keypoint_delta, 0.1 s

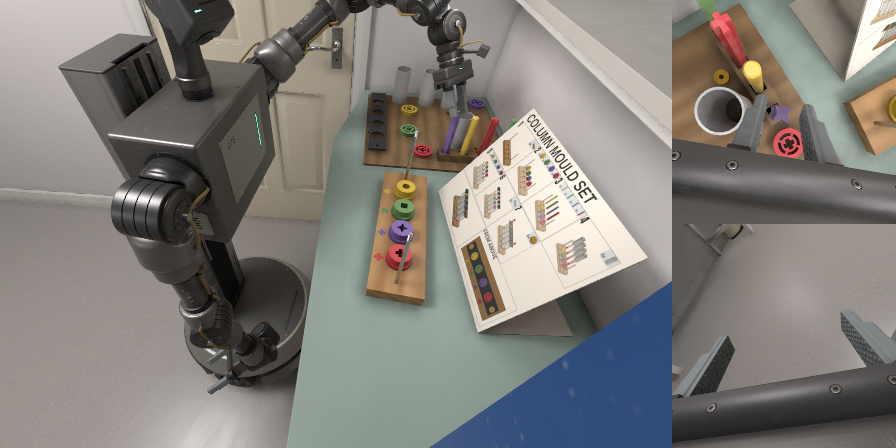R -374 1120 347, -81 37 -46, -32 39 87, 110. L 355 457 849, 31 87 -39, -77 0 -63, 34. Base. Camera 1487, 2 74 67, 100 -2 0

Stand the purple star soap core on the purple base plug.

R500500500 L501519500 B500500500
